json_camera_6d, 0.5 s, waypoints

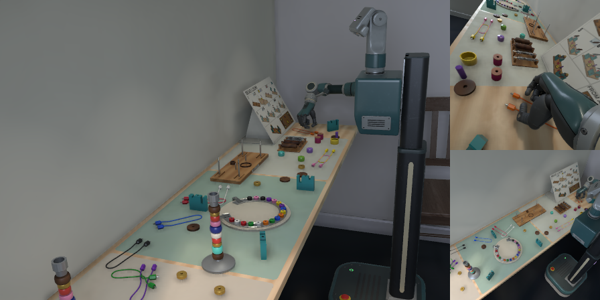R 448 -111 2368, 24 97 8, -77 24 -59, 9, tips 17 29 106, 18 64 108, 6 43 74, -10 40 66, -22 39 60. Base. Camera 699, -6 -95 -32
{"arm": {"position": [0.448, -0.111, 2.368], "rotation": [0.594, -0.081, -0.800, -0.767, 0.242, -0.594], "gripper": 0.009, "thumb": [0.017, 0.029, 0.106], "index": [0.018, 0.064, 0.108], "middle": [0.006, 0.043, 0.074], "ring": [-0.010, 0.040, 0.066], "little": [-0.022, 0.039, 0.060]}, "base": [0.000, 0.000, 0.000]}

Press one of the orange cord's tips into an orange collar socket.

{"arm": {"position": [0.447, -0.104, 2.368], "rotation": [0.595, -0.080, -0.800, -0.767, 0.243, -0.594], "gripper": 0.010, "thumb": [0.017, 0.029, 0.106], "index": [0.018, 0.064, 0.108], "middle": [0.006, 0.043, 0.075], "ring": [-0.010, 0.040, 0.066], "little": [-0.021, 0.039, 0.060]}, "base": [0.000, 0.000, 0.000]}
